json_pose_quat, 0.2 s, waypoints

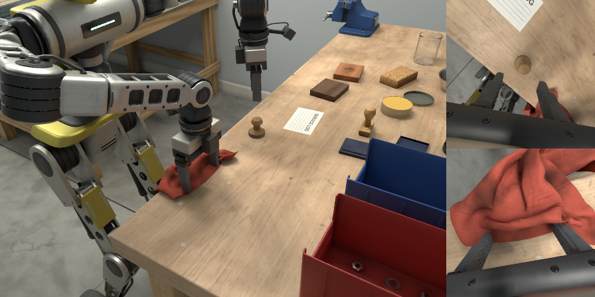R 418 -66 13, 1 0 -100, 3 100 0, 94. L 431 165 120, 8 -4 -100, 55 -83 7, 55. Camera 850 -600 569, -46 67 -58, 84 55 -3
{"right": {"position": [0.418, -0.066, 0.013], "rotation": [0.003, 0.016, 1.000, 0.001], "gripper": 0.094}, "left": {"position": [0.431, 0.165, 0.120], "rotation": [0.028, 0.957, 0.286, 0.031], "gripper": 0.055}}

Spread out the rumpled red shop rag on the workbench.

{"right": {"position": [0.387, -0.070, 0.010], "rotation": [0.000, -0.001, 1.000, -0.002]}}
